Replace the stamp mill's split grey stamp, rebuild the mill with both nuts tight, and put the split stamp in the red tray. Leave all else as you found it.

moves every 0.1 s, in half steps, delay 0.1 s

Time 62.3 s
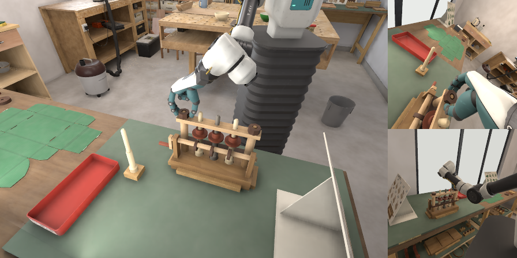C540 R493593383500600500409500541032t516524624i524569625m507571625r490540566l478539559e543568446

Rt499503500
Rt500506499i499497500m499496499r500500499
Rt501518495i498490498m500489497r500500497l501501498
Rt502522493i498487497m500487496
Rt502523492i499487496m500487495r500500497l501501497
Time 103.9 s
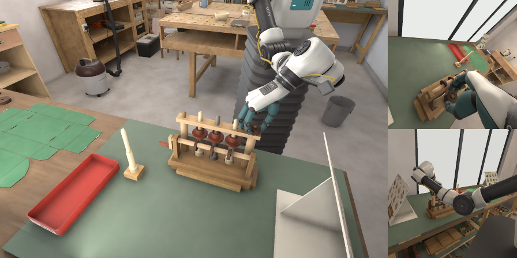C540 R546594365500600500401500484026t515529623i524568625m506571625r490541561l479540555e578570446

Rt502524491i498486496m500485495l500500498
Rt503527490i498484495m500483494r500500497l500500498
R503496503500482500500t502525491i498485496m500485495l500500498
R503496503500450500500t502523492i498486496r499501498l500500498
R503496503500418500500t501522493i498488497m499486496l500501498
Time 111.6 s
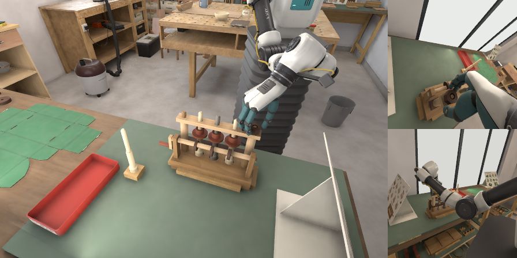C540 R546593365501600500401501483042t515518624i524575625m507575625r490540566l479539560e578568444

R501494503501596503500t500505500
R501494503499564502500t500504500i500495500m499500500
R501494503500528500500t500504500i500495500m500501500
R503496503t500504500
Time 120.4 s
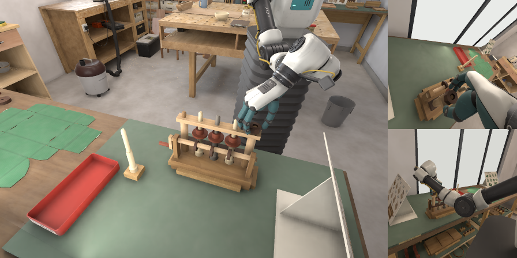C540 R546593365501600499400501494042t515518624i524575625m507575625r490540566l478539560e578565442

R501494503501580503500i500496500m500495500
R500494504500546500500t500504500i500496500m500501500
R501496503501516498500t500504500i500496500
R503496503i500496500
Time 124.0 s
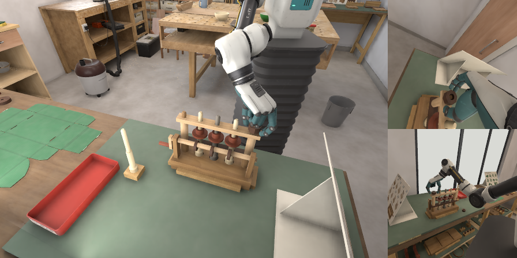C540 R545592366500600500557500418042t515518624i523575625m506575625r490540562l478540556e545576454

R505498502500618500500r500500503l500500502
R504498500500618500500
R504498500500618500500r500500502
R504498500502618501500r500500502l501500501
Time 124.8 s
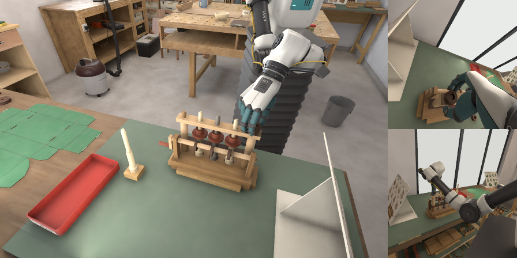C540 R546592365501600499413501451042t515518624i523575625m506575625r490541566l479540559e577576451

R503496499502618501500t500501500
R502496501502612501500t500505500i500491500m500496500
R499494502502598501500
R501494503501570503500i500496500
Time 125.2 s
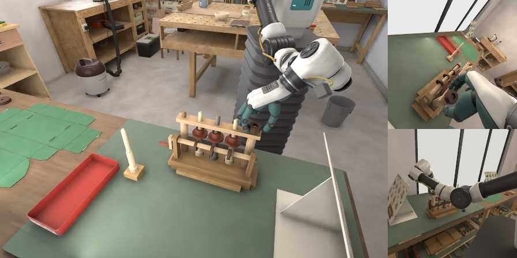C540 R546592365500600500403500524035t515521624i524570625m506572625r490540566l479539560e577559437

R501494503500536500500t500503500i500502500m500501500
Rt500503500
Rt500503500
R503496503500478500500t500504500
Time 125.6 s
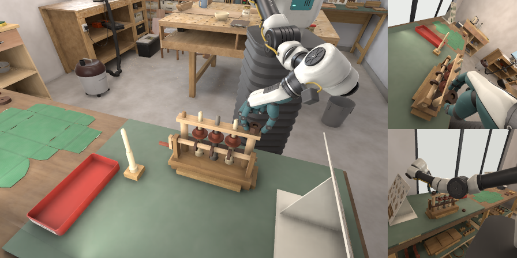C540 R546592365500600500408500540033t515525624i524571625m506573625r490540566l479539560e576554434

R503496503500446500500t500507498i500496499m500496499r500500499l500500499
R503498503500416500500t499502500i500496500m500496500l501500500
R502496505499396502500t499498500m500499500
R502496505497384501500t500508499m500497500l501500500
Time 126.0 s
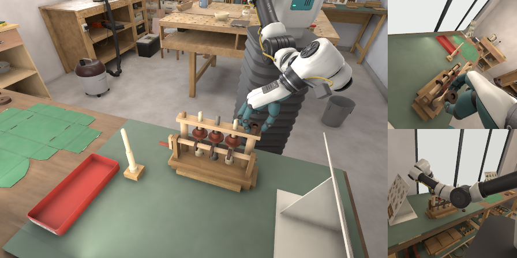C540 R546592365501600500400501490030t516525624i524569625m506571625r490540566l479539559e578568444

R502496505499378502500t501523493i499492498m500492497r500500497l500500498
R502496505499378502500t503535486i498486495m500486494
R500496504499374502500m500486495r500500497l501500497
R499496502498374499500i498484496m500484495r500500497
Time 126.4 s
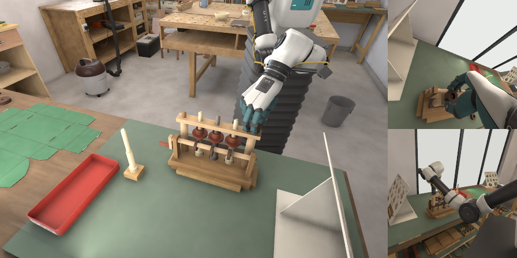C540 R546592366500600501441501419026t517529624i524569625m506571624r490540563l479539557e572580455

R497494501498378499500t502532487i498484496r500500497l501501497
R498494499498380499500t502531488i498485496m499485495r500500497
R500496500500380500500t501529489i498487496m499487495r500500497l500500498
R500496500500382500500t500523493i499491498m500491497l500500498
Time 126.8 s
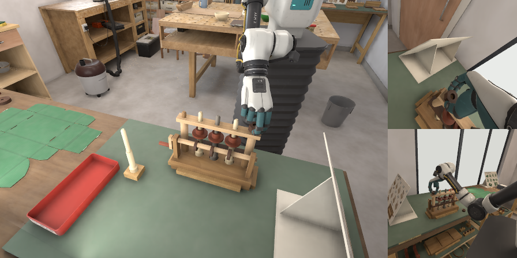C540 R546592366499600500520500402026t517528624i524568625m506570625r490540560l479540554e554581457

R499496497501380498500t499519494i499492498m500493498r500501497l500500498
R499496497501380498500t499517495i499494498m500494498
R499496497499390497500t498515496i499495499m500495499l500501499
R501496498499408497500t499511497i499496499m500496499
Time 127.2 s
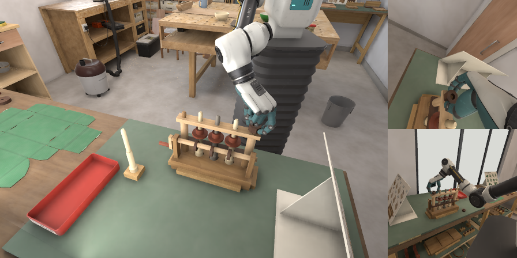C540 R545592366499600500584501446027t517527624i524568625m506570625r491541557l479540552e542570448

R503496499501442498500t499504499i500498500m500499500
R503496497501476498500t500499500i500501500m500501500r500500501l500499501
R503496499501498498500t499497500i500503500m500503500
R502496501501510498500t499496500i500505500m500505500
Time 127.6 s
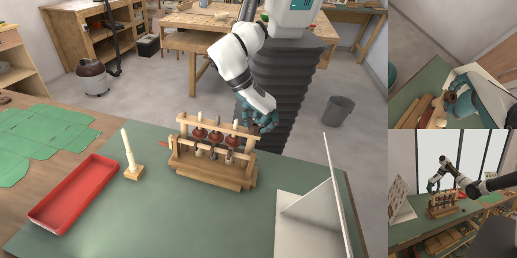C540 R545592366500600499595500469031t519524624i524570625m506571625r491541558l479540553e542564443

R504496502501538498500t497492500i500507500r500500503l500500503
R503496503502568501500t496493500i500504500r500500504
R504498506502596501500t497496500r500499503l500500502
R505496504500612500500r499500502l500500502
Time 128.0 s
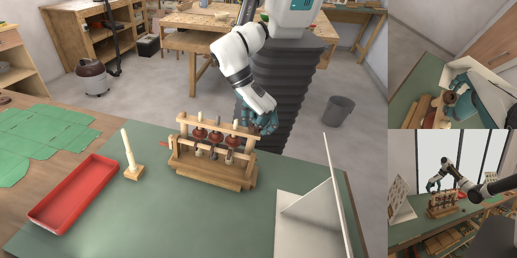C540 R545592365499600501575501434044t515517624i524576625m506575625r491541561l478540555e543572451

R505496502498618499500t500501500r499500502
R506496501498618499500r500500502
R504498500500618500500r500500502l501500502
R504498500502618501500r500500502
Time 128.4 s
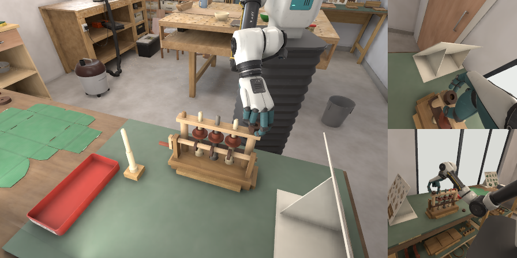C540 R545592366501600500504500400043t515518624i524576625m506575625r490541563l478539557e557582457

R504498500502620501500r500500502
R504498500501624503500r500500502l500500502
R504496500501624503500
R504496500503624503500
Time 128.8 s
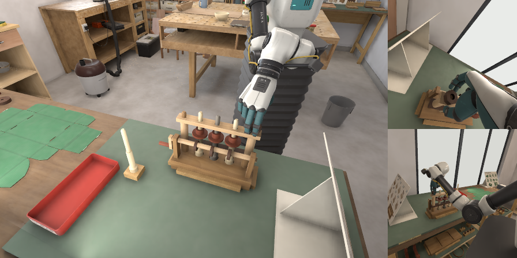C540 R546592365501600499428500430043t515518624i524576625m506575625r490541566l479539559e574579454

R503496499504622502500
R503498499502620501500
R502496501502614501500t500505500i500495500m500495500
R501494503501600503500
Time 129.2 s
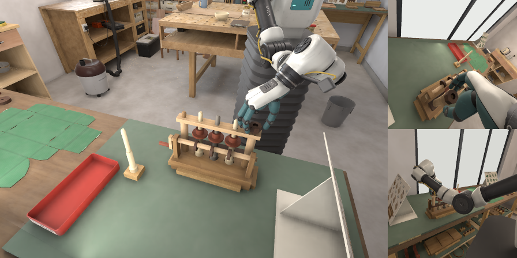C540 R546592365501600500400501504041t515519624i524575625m506574625r490541566l479539560e578565441

R499492502501578503500t500505500i500495500
R501494503500542500500t500505500i500495500m500501500
Rt500504500i500495500
Rt500502500i500499500m500498500
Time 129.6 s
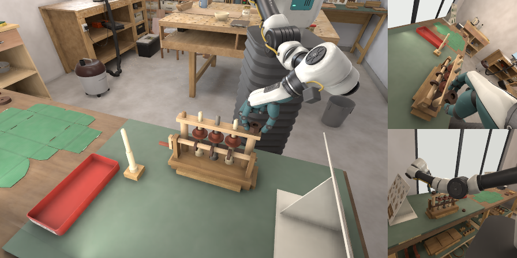C540 R545592365500600500408500539032t515525625i524569626m506573625r490541566l479539560e576554434

R503496503500500500500t501511497i499495499m500492498r500500498l500500498
Rt502521493i498490497m500488496r500500497
Rt502522493i498489497m500489496l501500497
Ri498488497m500488497r500500497
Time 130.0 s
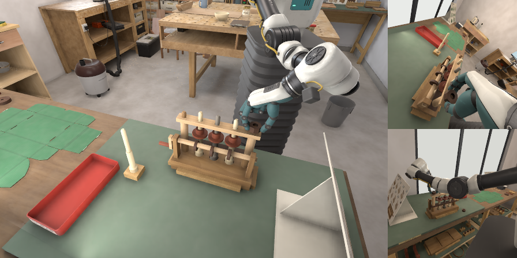C540 R545592365500600500408500539027t516528624i524568625m506570625r490541564l479539558e576554434

Rt501520494r500500497l501501497
Rm500489497
Rt500519494i499489497r500500497l500500498
R503496503500486500500t500517495i499491497m500491497l500500498
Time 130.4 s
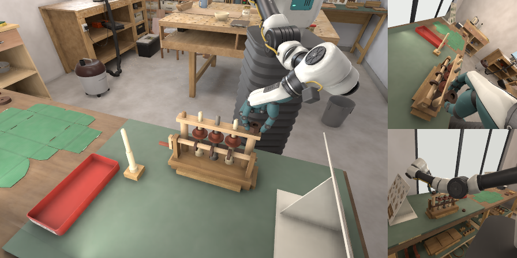C540 R545592365500600500408500539027t516527624i524568625m506569625r490541561l479540555e576554434

R503496503500454500500t500515496i499492498m500492497r500501497l500500498
R503494503500420500500t500514496l500501498
R505494504500398500500t500515496r500501498l500501498
R502496505500386500500t500518495i499490498m500490497r500501498
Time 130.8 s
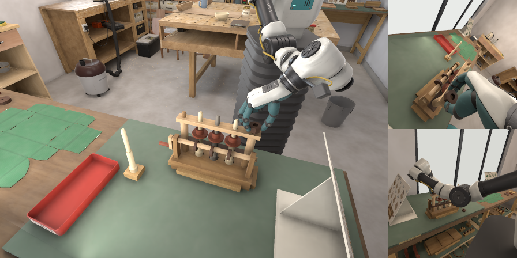C540 R546592365501600500400501494027t516527624i524568625m506569625r490541558l479541552e578567443

R502496505498380499500t500521493i498489497m500489496l500501499
R502494505497378501500t500520494r499501499l500501499
R500494504499376502500i498490497m500490497r499501499
R500494504499374502500t500519494
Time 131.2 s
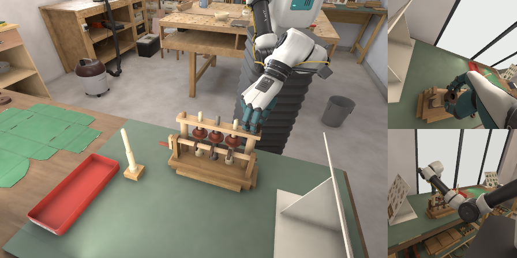C540 R546592366500600501446501416027t516527624i524567625m506569625r490543556l478542551e573579455

R498494504500376500500
R499494502498378499500
R499494502498382499500t500518495i499491498m500491497
R499494502500382500500
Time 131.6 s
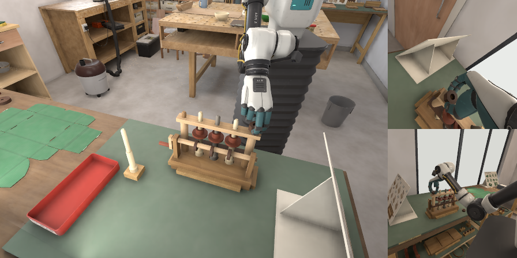C540 R545592366499600500517500401027t516526624i524567625m506569625r490543556l478542551e555581457

R499494502501382498500
R500494500501378498500t500518495
R498494499501388498500t500517495i499492498m500492497
R500494500501402498500t500515496i499494498m500493498
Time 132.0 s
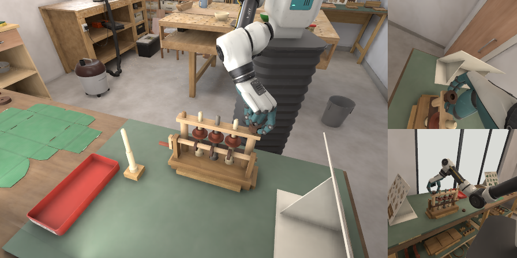C540 R545592366499600500582501443027t516526624i524567625m506569625r490543556l478542551e542570449

R500494500501436498500t499506498i499497499m500497499
R502494501501468498500t499499500i500501500m500501500
R502494501501494498500t499497500i500503500m500503500
R501494503501506498500t499496500i500505500m500505500
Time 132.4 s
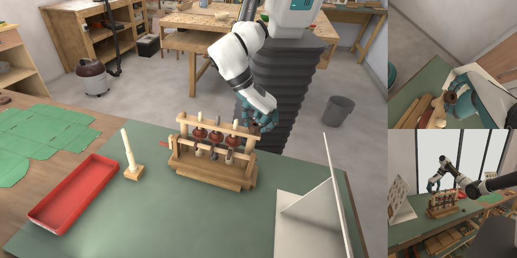C540 R545591366500600499595500470031t517523624i525568625m506570625r490543556l478542551e542563443

R501496503501532498500t498494500i500507500m500507500r500499504l500498503
R503498503502562501500i499505500m500504500l500499503
R503498503502590501500t499497500r500498507l501498506
R505496504500606500500l501500503
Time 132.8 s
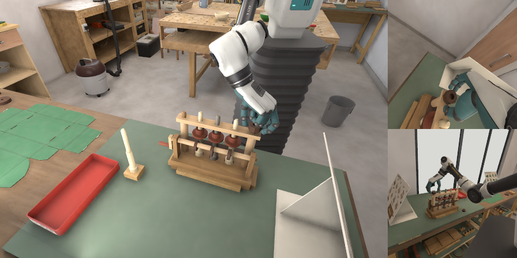C540 R545591366500600500578501437042t515518624i524575625m506576625r490541560l478540554e542571450

R505496504498614499500r500500504l500500503
R505496502500618500500r500500502l500500502
R504498500500618500500r500500502
R504498500500618500500
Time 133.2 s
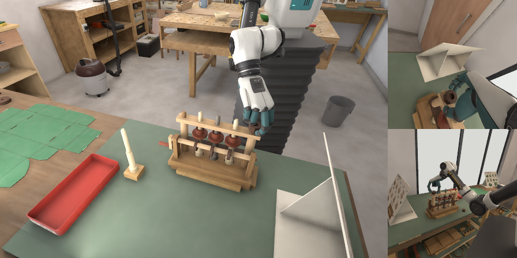C540 R545591366501600500509500400043t515518624i523575625m506576625r490541564l478540558e556581457

R504498500502620501500r500500502l501500501
R504498502501620503500
R504496500503618503500
R504498500503616503500t500504500i500497500m500497500l500499501
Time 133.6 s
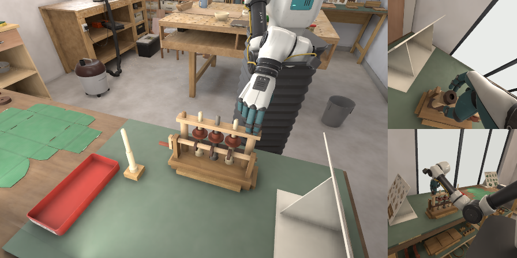C540 R546591366501600500427501432042t515518624i523575625m506576625r490541566l479540559e573579454

R503496499501608503500t500505500i500496500m500495500
R502498501502594501500t500505500i500496500
R502496501502562501500t500504500i500496500m500495500
R504494502502528501500t500504500i500496500m500495500
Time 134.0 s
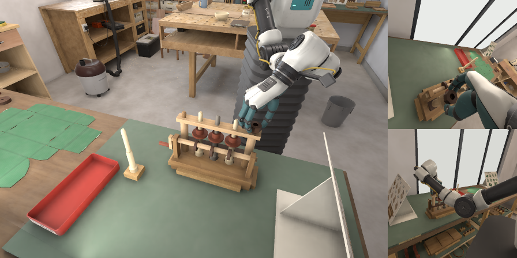C540 R545591365500600500402500479033t515523624i523571625m506571625r490541566l478539560e578570446

R503496503t500504500i500496500m500499500
R503496503500498500500t500503499i500499500m500498499
R503496503500474500500t501516496i499493498m499492497r500500498l501500498
R505498504500440500500t502527491i498487496m499486495r500500497
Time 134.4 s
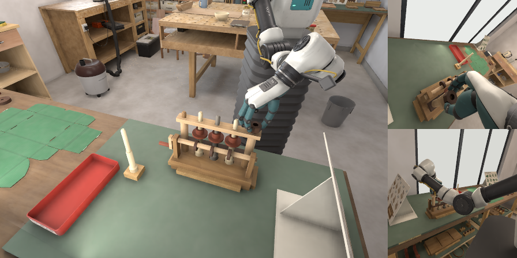C540 R545591365500600500403500477028t516526624i524569625m506570625r490541566l479539559e578571446

R502496505500410500500t502525491l501500497
R502496505500394500500t501525492i499486497m500485495r500500497
R500496504499384502500t501526491i499485496m500484494r500500497l501500497
R500496504497380501500
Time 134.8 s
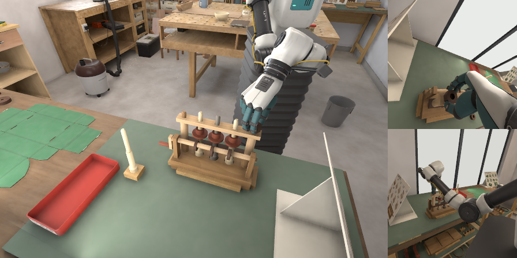C540 R546591366500600501439501420026t517528624i524567625m506569625r490540562l479539556e573579455

R500496504498380499500t500523492i498488496m500487495r500500497l500500498
R501496503500378500500t499519494i498490497m500489496l500500498
R501496503500378500500t499516495i498492498m500490497r500501497l500500498
R499496502500378500500t498515496i498493498r500501497l500501498
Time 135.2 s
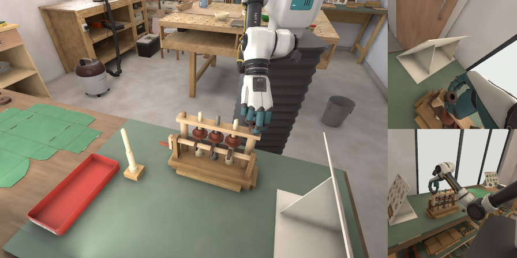C540 R545591366499600500518501402026t516527624i524567625m506569625r490540559l479539553e554581457

R499496502501380498500i499493498m500491497
R499496502501382498500r500501498l500501499
R499496502499394497500l500501499
R499496502499404497500t499514497i499494499m500493498
